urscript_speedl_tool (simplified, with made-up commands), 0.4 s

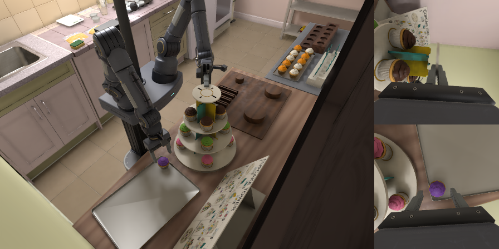R -154 897 644, 11 99 -13, -77 1 -63, 69. L 54 647 822, -4 1 -100, 0 -100 -1, 5. Base. Camera 988, -3 73 68, 100 4 0

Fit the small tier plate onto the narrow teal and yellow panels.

right: speedl(in_tool([0.000, 0.001, 0.000, 0.00, 0.00, 0.00]), a=5)
right: rq_move(94)
left: speedl(in_tool([-0.009, -0.025, 0.028, 0.00, 0.00, 0.00]), a=5)
left: rq_move(255)
set_base([0.000, 0.000, 0.000])
